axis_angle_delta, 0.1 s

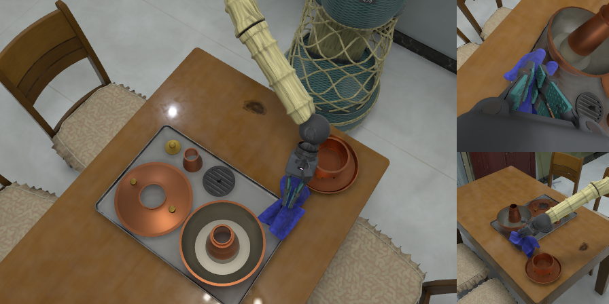R 989 -154 919, 66 -10 -74, -16 -99 -1, 8. Camera 1433 -250 2181, -40 -8 -91, -21 98 0

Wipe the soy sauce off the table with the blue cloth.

position: -5.0 -1.9 0.0; rotation: 0.07 0.98 -0.19 1.5; gripper: 0.4
